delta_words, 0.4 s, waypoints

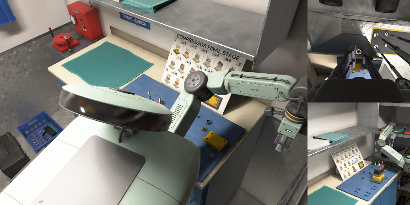R 378 707 474, 0 100 0, -62 0 -78, 14. Base. Camera 912, -6 70 71, 100 9 0

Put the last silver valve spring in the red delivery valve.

R left 7 up 46 near 26 cw 8 close 6 B500500500
